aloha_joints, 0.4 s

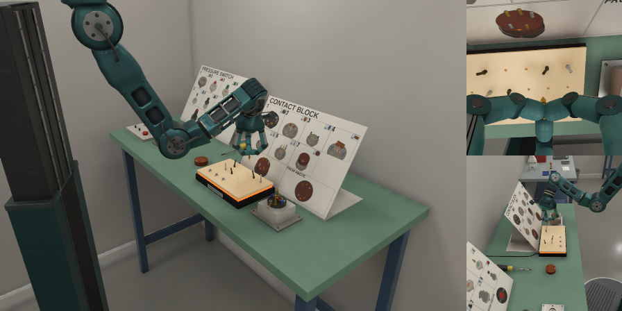R joints -15 20 102 39 -103 123, 461 173 133, 0 0 -100, -5 -100 0, 0, tips 0 -8 136, 7 4 135, -7 4 136. Torso joints 811. Base. Camera 288 -900 650, 10 90 -43, 99 -11 -1
[-0.263, 0.347, 1.774, 0.683, -1.801, 2.155, 0.00, 0.000, -0.008, 0.136, 0.007, 0.004, 0.135, -0.007, 0.004, 0.136, 0.811, 0.000, 0.000, 0.000]

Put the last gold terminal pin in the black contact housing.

[-0.014, 0.421, 1.652, 0.732, -1.878, 1.995, 0.00, 0.000, -0.002, 0.130, -0.001, -0.001, 0.129, 0.002, -0.001, 0.128, 0.811, 0.000, 0.000, 0.000]
